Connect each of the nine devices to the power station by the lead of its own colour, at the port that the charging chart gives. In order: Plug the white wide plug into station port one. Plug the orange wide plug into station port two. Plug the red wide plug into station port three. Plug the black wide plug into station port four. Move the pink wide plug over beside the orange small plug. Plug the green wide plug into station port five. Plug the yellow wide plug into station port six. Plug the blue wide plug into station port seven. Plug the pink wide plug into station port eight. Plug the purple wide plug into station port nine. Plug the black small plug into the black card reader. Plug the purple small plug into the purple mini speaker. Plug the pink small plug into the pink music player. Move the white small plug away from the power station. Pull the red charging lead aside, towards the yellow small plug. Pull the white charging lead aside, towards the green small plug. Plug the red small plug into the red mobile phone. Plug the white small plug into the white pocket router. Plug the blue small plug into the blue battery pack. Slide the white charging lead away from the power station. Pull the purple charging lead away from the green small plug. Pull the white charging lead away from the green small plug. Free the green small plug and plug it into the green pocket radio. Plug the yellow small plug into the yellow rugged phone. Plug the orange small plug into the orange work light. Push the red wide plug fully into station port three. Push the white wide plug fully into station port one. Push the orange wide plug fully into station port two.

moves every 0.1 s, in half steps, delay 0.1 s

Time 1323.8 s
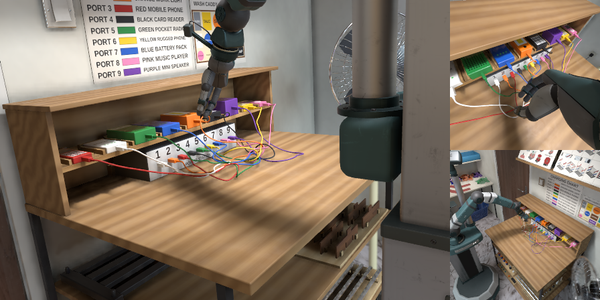C515 R481536486456585471511537592020t515529624i524564625m506565626e556440415

hold
hold
hold
hold
hold
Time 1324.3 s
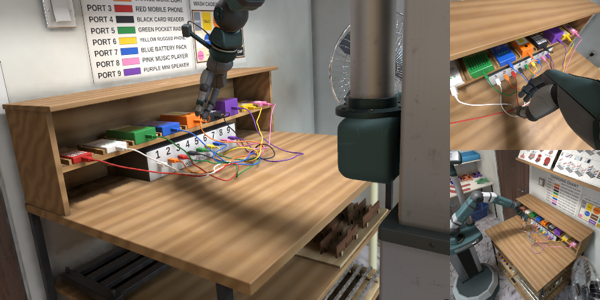C515 R481536486456585471511537592020t515529624i524564625m506565626e555440415

R500502500496514507500t500505500i500495500m500495500
R500506500492532515500
R500510500488550524500i500495500m500494500
R500514500485562529500t500504500i500495500m500495500
R499516498482568535500t500502499i500498499m500498499
